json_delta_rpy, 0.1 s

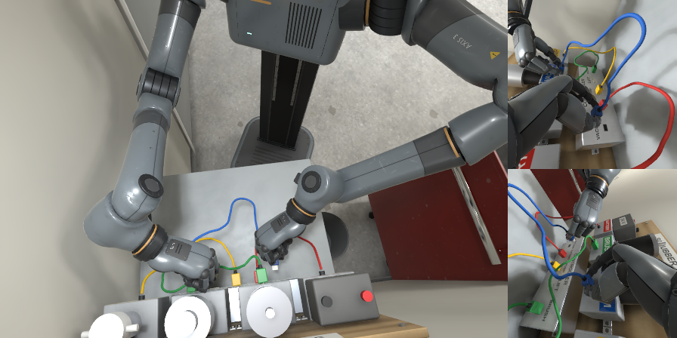R 695 11 184, 48 25 -84, -27 95 12, 6, tips 15 30 123, 25 59 124, 6 45 63, -14 43 57. L 597 139 102, 53 26 -81, -57 81 -11, 6, tips 16 -31 123, 25 -61 125, 6 -45 63, -14 -43 56. Base. Camera 656 113 792, -35 -12 -93, -32 95 -1

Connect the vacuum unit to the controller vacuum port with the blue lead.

{"right": {"grip": 0.00}, "left": {"grip": 0.00}}
